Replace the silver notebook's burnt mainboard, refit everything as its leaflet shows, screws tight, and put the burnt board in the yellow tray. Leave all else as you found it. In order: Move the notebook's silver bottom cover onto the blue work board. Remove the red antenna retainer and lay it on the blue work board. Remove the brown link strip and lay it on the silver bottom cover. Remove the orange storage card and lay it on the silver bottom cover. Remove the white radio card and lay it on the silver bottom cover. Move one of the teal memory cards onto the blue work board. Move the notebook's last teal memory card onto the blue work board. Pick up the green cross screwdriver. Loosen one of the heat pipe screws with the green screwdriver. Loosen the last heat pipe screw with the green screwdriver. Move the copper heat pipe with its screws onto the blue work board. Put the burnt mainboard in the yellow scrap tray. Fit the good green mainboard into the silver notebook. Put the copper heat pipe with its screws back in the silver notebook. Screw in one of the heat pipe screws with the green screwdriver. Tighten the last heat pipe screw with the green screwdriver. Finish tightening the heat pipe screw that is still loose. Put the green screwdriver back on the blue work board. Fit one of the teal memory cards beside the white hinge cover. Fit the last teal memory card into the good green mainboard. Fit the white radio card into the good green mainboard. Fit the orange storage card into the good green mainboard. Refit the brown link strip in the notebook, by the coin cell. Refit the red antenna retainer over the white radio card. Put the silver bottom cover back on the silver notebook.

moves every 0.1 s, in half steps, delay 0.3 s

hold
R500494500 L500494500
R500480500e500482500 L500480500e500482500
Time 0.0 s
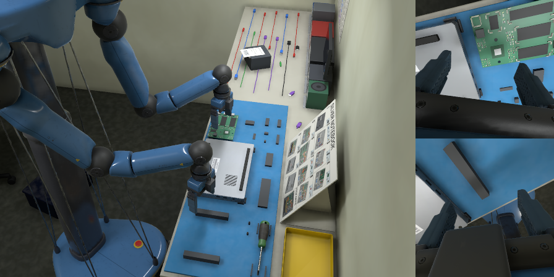C542 R493791488500600500444500417094e413741486 L511791596500600500556500583094e437757579

R500468500e500466500 L500468500e498466500
R500466500e500462500 L498466500e498462500
R498476500e500474500 L498478500e498474500
hold
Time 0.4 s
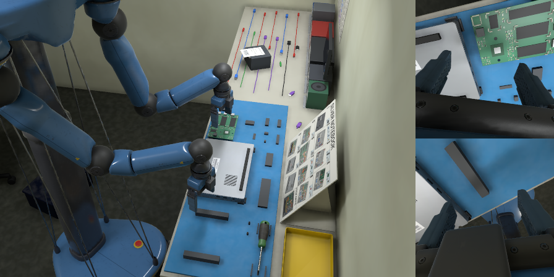C542 R493788488500600500444500417094e413739486 L512788596500600500556500583094e438756579

L500498500
hold
hold
hold
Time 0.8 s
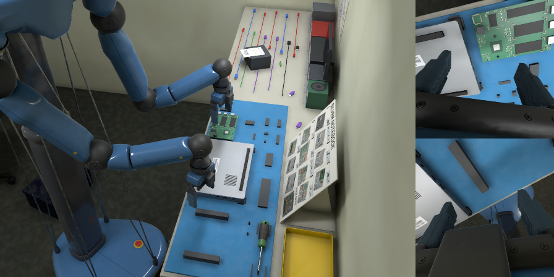C542 R492784488500600500444500417094e413733486 L511784596500600500556500583094e437750579

R472504495500476500460 L491502470500516496460
R444512488500450500460 L486506438502532494460
R424518482500442500460 L480508413502536496460
R417518480500440500500 L477510401500538498500
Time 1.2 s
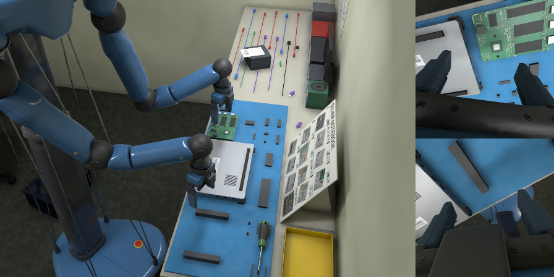C542 R492784488500600500446500416094e413734486 L512784595500600500557500582094e437750579

R413520480500440500500 L475512397498538502500
R413520480500442502460 L477512397498536504460
R412520482500442502464 L479512399500538504463
R414520482500442500500 L479512399500538504500
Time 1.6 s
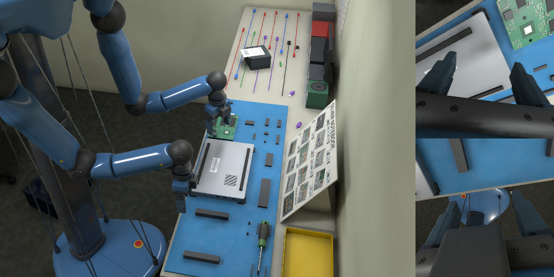C542 R475788484501600500488500401071e399743485 L507787576503600501578497563073e430752575

R414522482500442500500 L479512397498536502500
R413520480500442502500 L479510397498536500500
R411520480498442502500 L477510397498538500500
R415520480498442500500 L479510397498538500500
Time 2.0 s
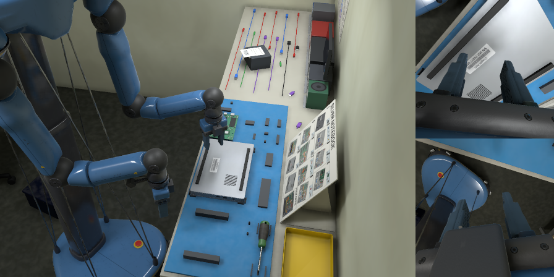C542 R454793479501600501537500407037e375751484 L502790550500600501593500536036e427752572

R428516484500440500500 L479512397498538502500
R446512489500444502500 L479512397498536502500
R472508495500466502500 L481512397498536500500
R492502498 L481512397500538500500
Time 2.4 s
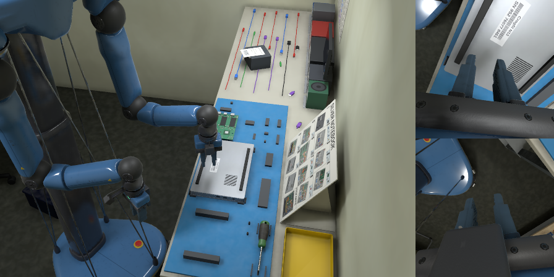C542 R436797475500600500574500433028e358753485 L496792528500600501600500507029e430751567

L481510395500538500500
L479510395498536500500
R500500500 L479510397498536500500
L479510401498538500500
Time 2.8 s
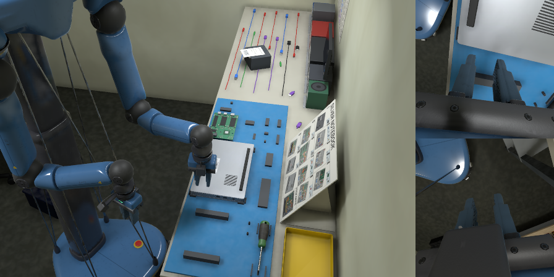C542 R432798474500600500583500445028e354752485 L493795508500600501598500483029e433750561

L482508413498538500500
L486506434498534500500
L493502464498520500500
hold
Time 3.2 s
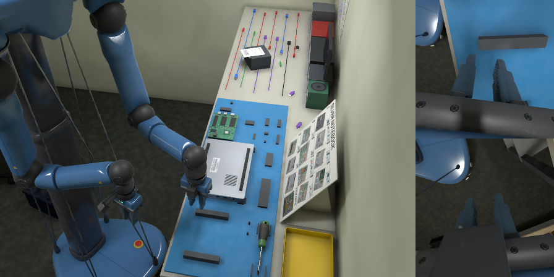C542 R432798474500600500583500444028e354752485 L488797486500600501590500456029e438747550

L500500500500502502500
L500500502
hold
B500501501
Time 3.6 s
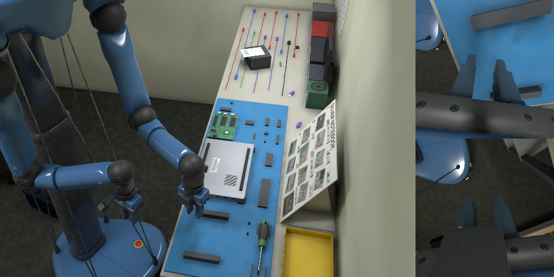C542 R432798474500600500583501444028e354752485 L486798480500600500583500445029e439745544

B503507509
B509517523
B515529539
B519540552
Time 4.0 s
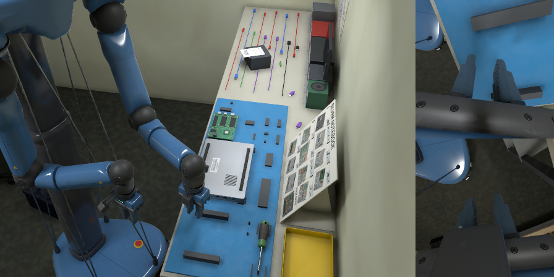C542 R433798475500600500584500445028e356753486 L487798481500600501584500445029e440744546

B521548562
B522552567
B522552567
B521547563
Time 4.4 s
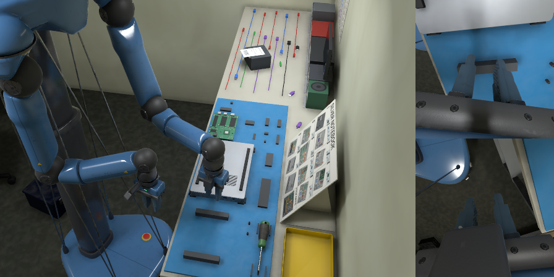C542 R454798491500600501590500456028e372752491 L507798504500600501590500456029e450744558

B518540554
R493498495501500498500 L493496495501500498500 B514530542
B509519527
hold
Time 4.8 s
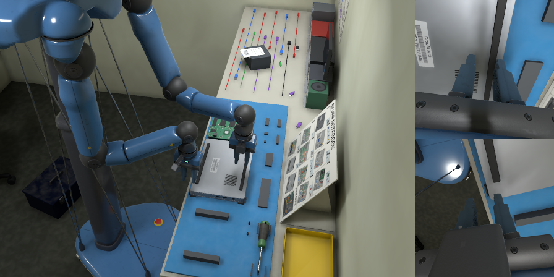C542 R482798523499600500597501475028e402753506 L532798546499600500597501474029e465744588

hold
L495496491
hold
hold
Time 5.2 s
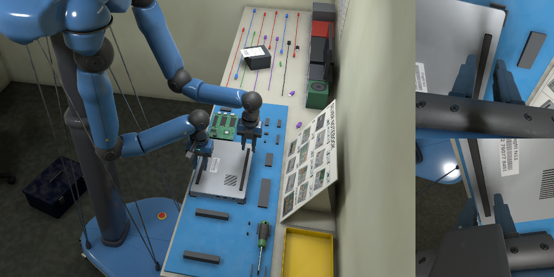C542 R490798535500600499598500481028e413752514 L537798561500600499598500481029e469745601

hold
hold
hold
hold
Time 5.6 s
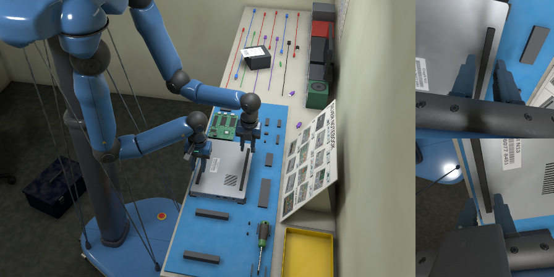C542 R489798533500600500598500481028e413752513 L537798559500600500598500481029e469744601

R497504497 L497502497
R497524497 L498522495
R495542496 L498542495
R497540497500502500500 L500542496
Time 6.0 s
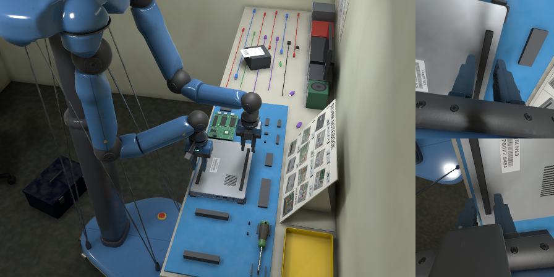C542 R489798533500600500598500481028e413752514 L537798560500600500598500481029e469744601

R500528500 L499528497
R500516500 L498514499
R498508499 L498508499
hold
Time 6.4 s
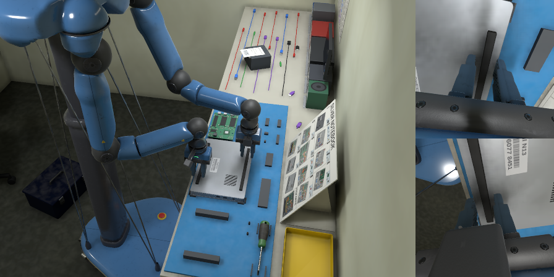C542 R489806533500600500598500480028e411752513 L537806559500600500598500481029e469744600

L500500500
R500500500500500500478 L500498500500502500478
hold
L500500500
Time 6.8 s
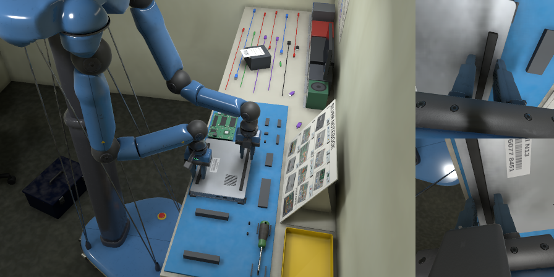C542 R488807532500600500598500480028e411752513 L536807558500600500598500481029e469744600

hold
hold
hold
hold
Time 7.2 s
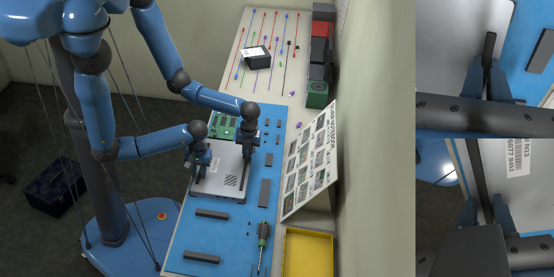C542 R488808533500600500598500480026e411752513 L537807558500600500598500480012e469744600

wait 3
R497496501 L499496502
R497494501 L499494502
R497490501 L500490500
R497486501 L498486499
R498486499 L497486501
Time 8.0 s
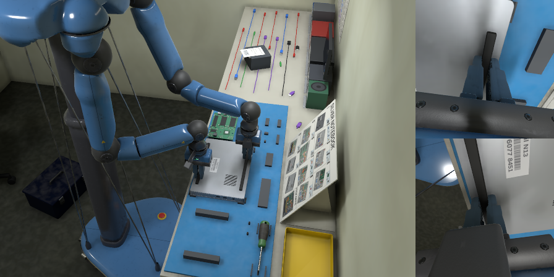C542 R489808532500600500598500480011e411752513 L537807559500600500598500480012e469744600

R500488500 L499488502
hold
R500498500500500500500
hold
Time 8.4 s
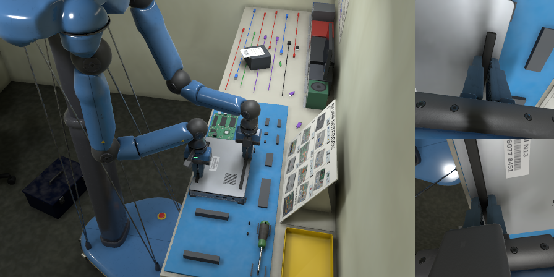C542 R488805533500600500598500480011e411752513 L536805559500600500598500480011e469744600

hold
L500498500501500498514
L500498500501500498512
R500498500
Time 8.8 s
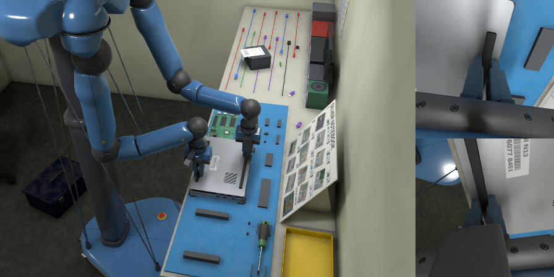C542 R488805533500600500598500480011e411752513 L537805559500600500598500480011e469744601

L500500500500500500500
L500498500
L500488500
L500476500
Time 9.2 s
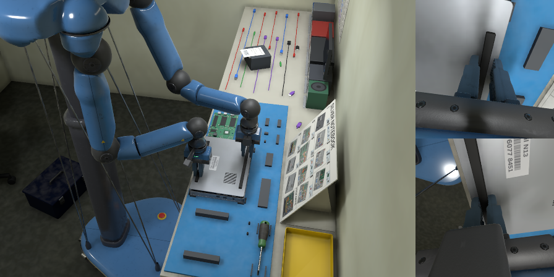C542 R488805533500600500598500480011e411752513 L537804559500600500598500480025e468744600

R500492500 L498468499
R498488495 L498468504500500500509
R494488471 L498478528
R488492444 L496488553
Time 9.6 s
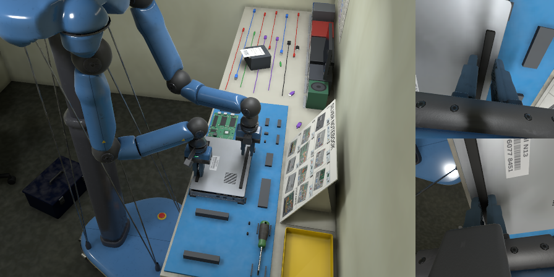C542 R488805533499600500598501480011e411752513 L537801559500600500598500480023e469744600

R484494420 L495494574
R480496408 L494496585
R478498402 L493500589
R479500401 L492500591
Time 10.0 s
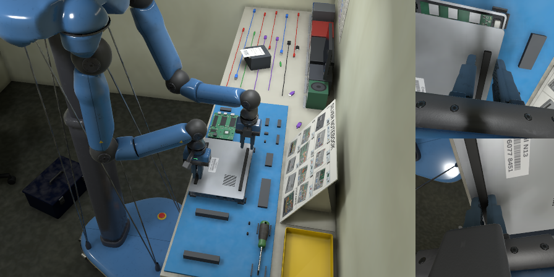C542 R487803524499600501598501480011e407752514 L536797566500600500598500480032e465747605

R479502401 L494500592
R481502401 L495502588
R482504400 L495502574
R482504400 L497500556
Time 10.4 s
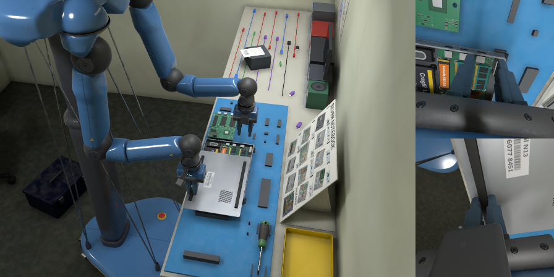C542 R483802505500600501598501480011e404752516 L535796584500600500598500480032e461749611

R479504401 L498500530
R480504399 L498500510
R480504399
R480506403
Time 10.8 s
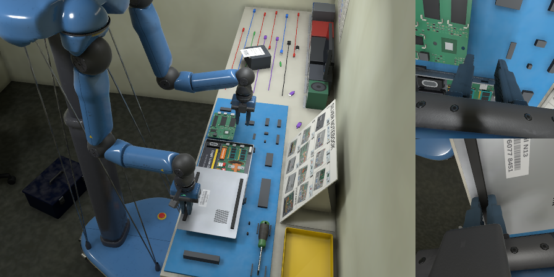C542 R478804481500600501598500480011e409752519 L534797601500600500598500480032e456750616

R484506418
R489506438
R494510464
R499516488
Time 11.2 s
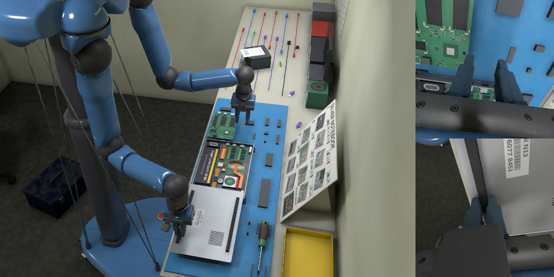C542 R473805460500600501598500480011e416753514 L534797601500600500598500480032e456750616

R500512500
R499508502501500498515
hold
hold
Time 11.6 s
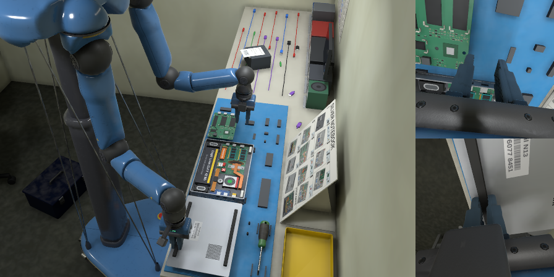C542 R472808453499600500598501480011e418752512 L534797601500600500598500480032e456750616

hold
hold
hold
hold
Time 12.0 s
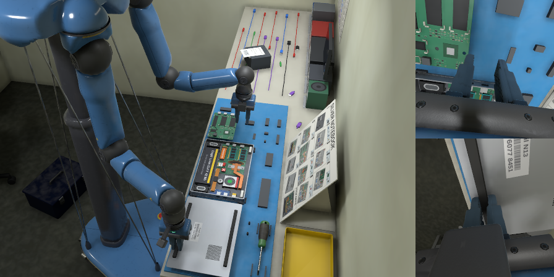C542 R472809453500600500598500480025e418752512 L534797601500600500598500480032e456750616

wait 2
R500486500
R502472505500500500489
R512474527
R524486555
R532492576
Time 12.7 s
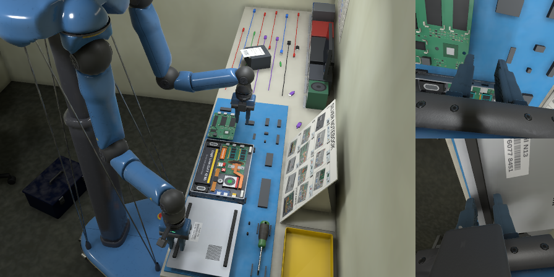C542 R472807453500600500598500480026e418753512 L534797601500600500598500480032e456750616

R537494589
R540494595500500500500
R540494595
R539496592
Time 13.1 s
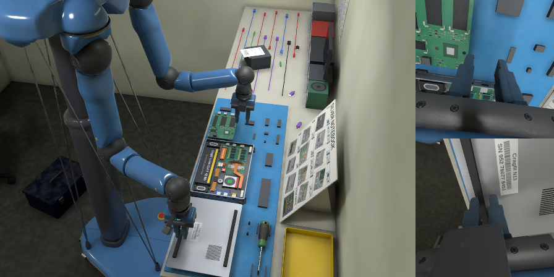C542 R477804464500600500598500480015e415753515 L534797601500600500598500480032e456750616

R539496592
R541496593
R541498593
R540498595
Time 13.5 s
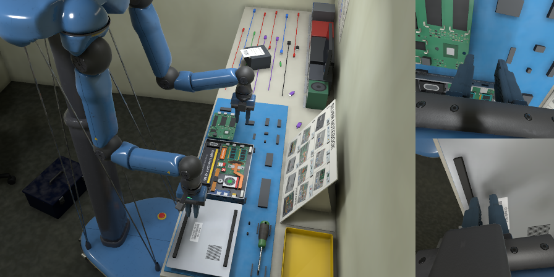C542 R486802487500600499598500480015e412752516 L534797601500600500598500480032e456750616

R540498595
R543498594
R541500593
R540500595
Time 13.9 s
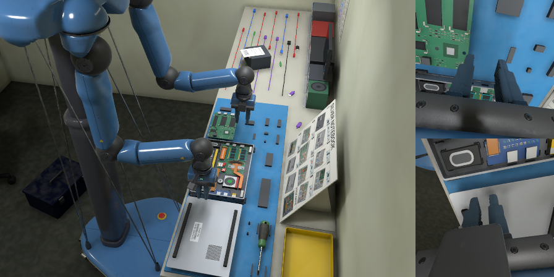C542 R494802505500600499598500480015e415753515 L534797601500600500598500480032e456750616

R540500595
R543502594
R542504591
R534504579
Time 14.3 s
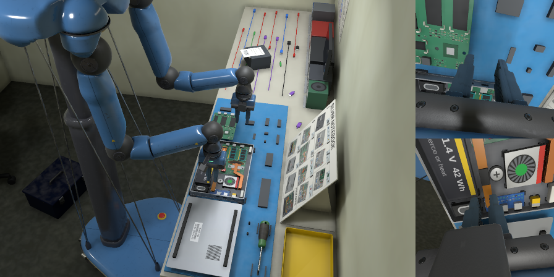C542 R504802528500600499598500480015e427752517 L534797601500600500598500480032e456750616

R526504560
R514504533
hold
R500500500
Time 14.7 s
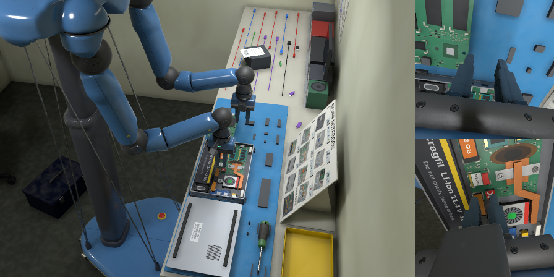C542 R512803547500600499598500480015e437750522 L534797601500600500598500480032e456750616

hold
R500502500
R501514503
R503526503
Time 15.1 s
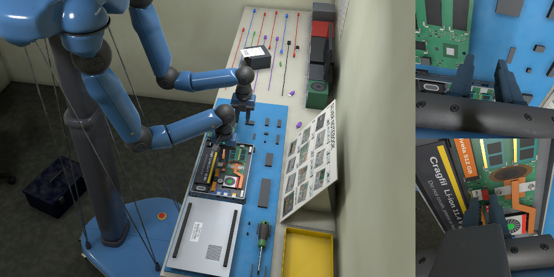C542 R513803549500600500598500480015e438750522 L534797601500600500598500480032e456750616

R504526502
R500520500
R500512500
R498506499
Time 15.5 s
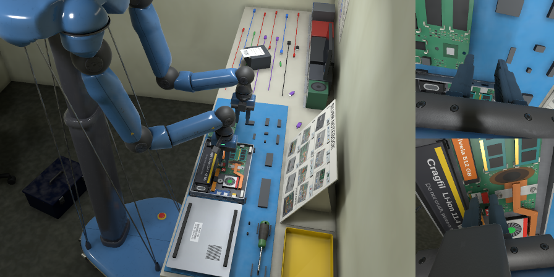C542 R513807550500600500598500480015e438749523 L534797601500600500598500480032e456750616

R500502500
hold
hold
R500498500500500500493
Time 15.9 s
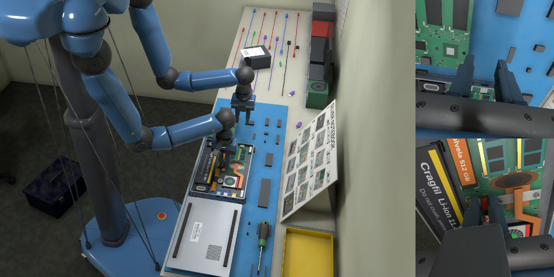C542 R513810550500600500598500480015e438749522 L534797601500600500598500480032e456750616

hold
hold
hold
R500500500
hold
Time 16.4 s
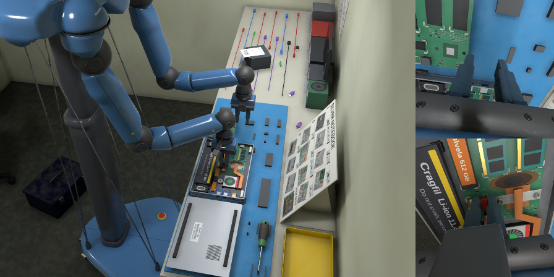C542 R513810550500600500598500480010e438749522 L534797601500600500598500480032e456750616

hold
R500498500
R500494500
R500490500
R500486500
R498482499
R503480497500504500500
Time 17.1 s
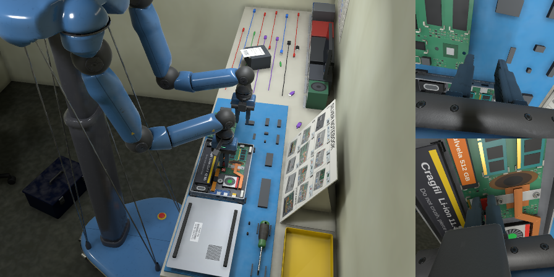C542 R513809550500600500598500480010e438749522 L534797601500600500598500480032e456750616

R524482485500522500500
R547488469500540500500
R566492455500550500500
R577496447500552500500
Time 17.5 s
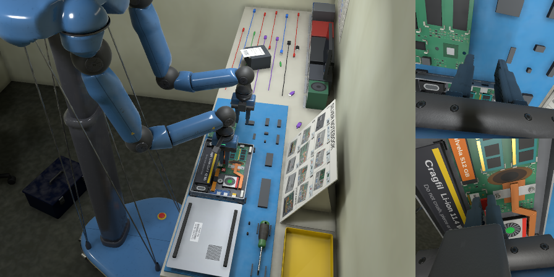C542 R514805549500600500597500477010e438749522 L534797601500600500598500480032e456750616

R580500444500550500500
R579502446500550500500
R566504455500552500500
R549510465498548499500
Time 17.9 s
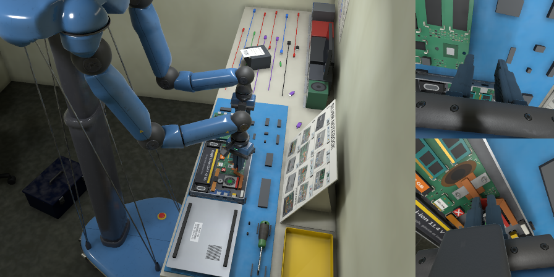C542 R529804539500600500582500443010e449746522 L534797601500600500598500480032e456750616

R526534481499528497500
R509554495
R499542502
R499518502500500500500
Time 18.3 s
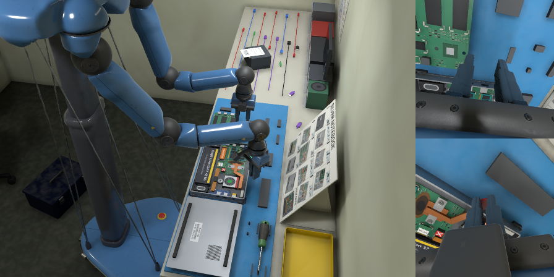C542 R543806530500600500557500418010e463739520 L534797601500600500598500480032e456750616

hold
hold
R498500499
hold
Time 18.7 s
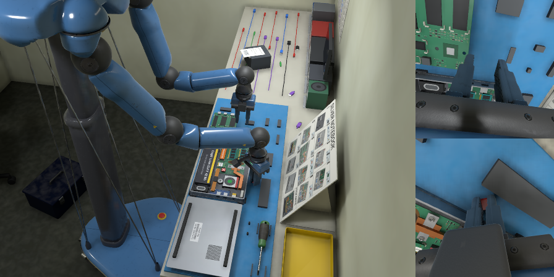C542 R543814530500600500555500417010e465738520 L534797601500600500598500480032e456750616

R500500500500500500506
hold
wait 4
R498498499
R498488499
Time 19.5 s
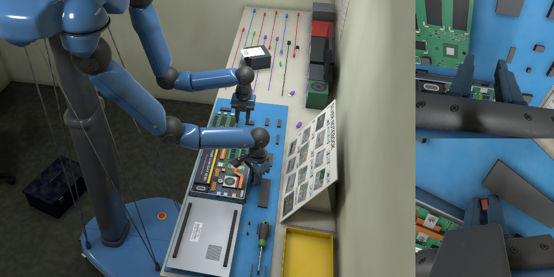C542 R543814530500600500555500417016e465738520 L534797601500600500598500480032e456750616

R500474500
R500458500
R493452501500504500519
R469462501500522500500
R440476501500540500500
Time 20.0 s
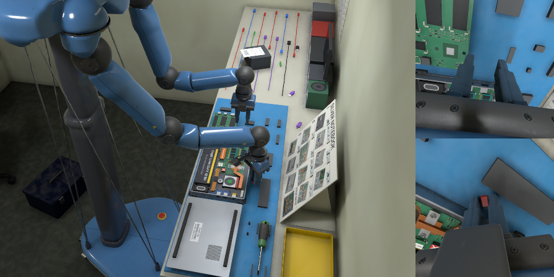C542 R543811530500600500555500417016e465738520 L534797601500600500598500480032e456750616

R414486501500550500500
R399490500500552500500
R393494500499552502500
R394498500499552502500
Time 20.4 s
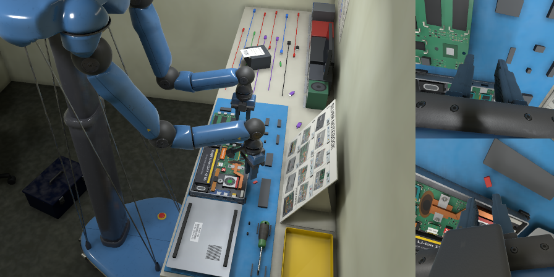C542 R534803530501600500537500407035e451745519 L534797601500600500598500480032e456750616

R410506501500552500500
R431512502500548500500
R464508501501530503500
R489502500501512503500
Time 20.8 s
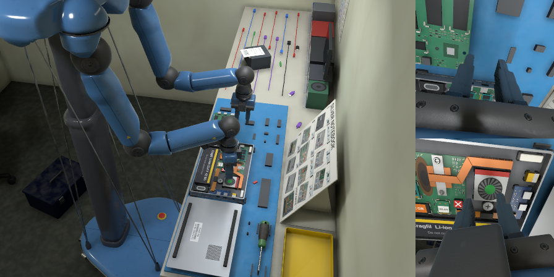C542 R511801530501600500499500400035e430751517 L534797601500600500598500480032e456750616

R500500500
hold
hold
hold
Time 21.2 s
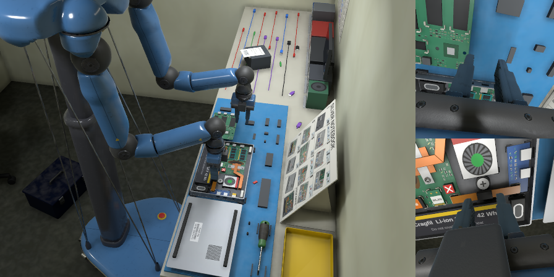C542 R505803530500600500480500402035e426752516 L534797601500600500598500480032e456750616

hold
hold
hold
R499514502
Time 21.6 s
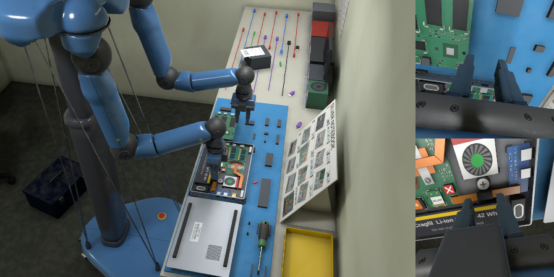C542 R505803530500600500480500402035e426752516 L534797601500600500598500480032e456750616

R499528502
R500528500
R500520500
R500512500
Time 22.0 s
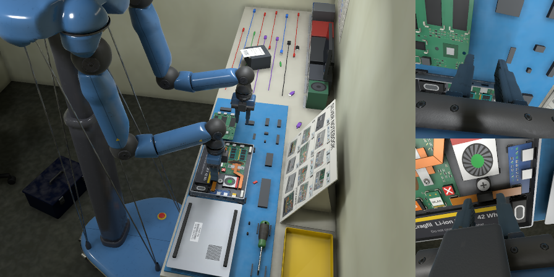C542 R504805530500600500480500402035e426752516 L534797601500600500598500480032e456750616

R498508499
hold
R500500500
R500500500500500500482
